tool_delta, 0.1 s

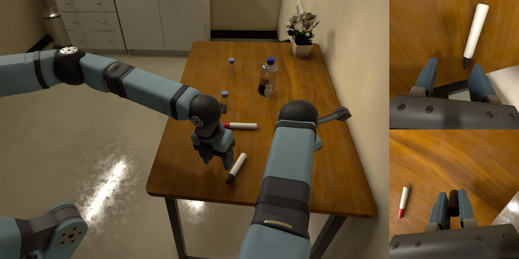R 232 523 473, 29 88 39, 45 23 -86, 17. L 32 576 482, 18 98 0, 85 -16 -51, 52. Camera 642, -4 69 72, 100 5 0

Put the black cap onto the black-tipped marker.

R507533470510510499483 L511525504500500500500
